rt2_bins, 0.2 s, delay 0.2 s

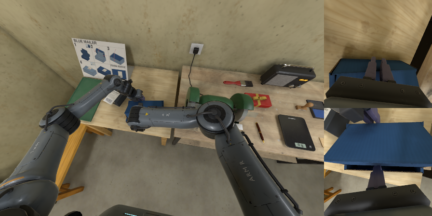R 439 174 123, 39 15 -91, 36 -93 0, 0. L 610 226 79, 22 -31 -92, 14 -93 34, 16. Base. Camera 220 10 831, 41 7 -91, 16 -99 0

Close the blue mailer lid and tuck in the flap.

0 126 128 123 128 128 128 255 128 128 128 128 128 128 212 128 128 128
